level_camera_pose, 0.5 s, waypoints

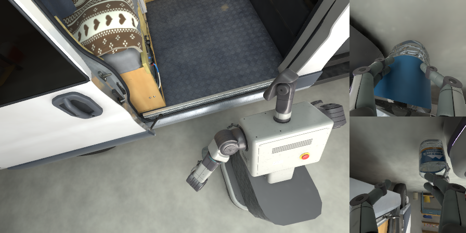R 239 1543 440, -72 69 -4, 15 11 -98, 70, tips 0 -44 145, 12 43 146, -12 43 146. L 26 1747 219, 36 84 40, -88 17 44, 59, tips 0 36 145, 12 -36 146, -12 -45 146. Camera 1854, -14 92 37, 99 15 0
R560886360428569496515511402070t500500500i500500500m500500500 L506937305536584540412517544059t500500500i500500500m500500500

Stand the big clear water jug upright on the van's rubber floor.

R560886360428569496515510402070 L506938305537584540412517545069t500508500i500492500m500504500
